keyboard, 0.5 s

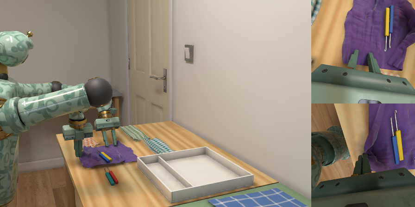R -317 479 1265, -5 99 9, 92 0 40, 2. L -212 504 1451, 21 85 -49, -92 0 -40, 29. Base. Camera 521, 0 21 98, 100 1 0

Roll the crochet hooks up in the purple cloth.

R> f1 z2 L> r10 s1
